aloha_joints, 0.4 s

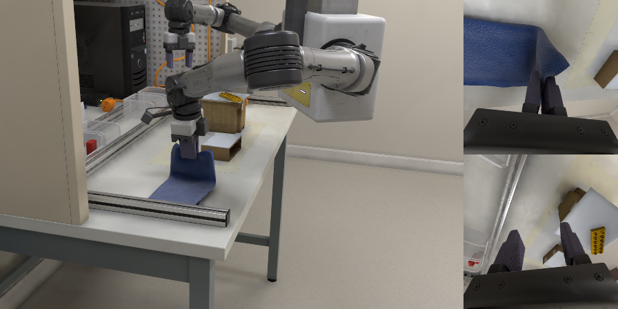R joints 115 78 -101 130 -77 97 -47, 362 -357 216, 0 0 -100, -99 -17 0, 54. L joints 105 42 -117 120 101 -63 41, 423 146 86, -10 -16 -98, -51 -84 19, 7. Torso joints 300. Base. Camera 650 1328 521, -26 -90 -34, -96 26 3
[1.840, 0.727, -2.035, 2.093, 1.763, -1.102, 0.707, 0.07, 2.016, 1.355, -1.760, 2.264, -1.341, 1.701, -0.825, 0.57, 0.300, 0.000, 0.000, 0.000]

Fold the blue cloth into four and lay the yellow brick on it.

[1.779, 0.889, -1.990, 1.921, 2.014, -1.134, 0.310, 0.00, 2.017, 1.354, -1.759, 2.263, -1.339, 1.704, -0.824, 0.57, 0.299, 0.000, 0.000, 0.000]
